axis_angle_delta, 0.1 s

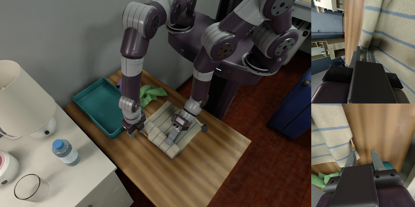R 479 -75 35, 0 0 -100, 100 0 0, 47. L 410 69 35, 78 0 -62, -62 1 -78, 20. Base. Camera 706 275 790, -43 -42 -80, -68 73 -2

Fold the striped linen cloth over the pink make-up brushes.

right position: -0.5 0.0 -1.0; rotation: -0.31 0.67 -0.68 0.1; gripper: 4.5
left position: 0.0 0.0 0.0; gripper: 1.8
base: 0.0 0.0 0.0
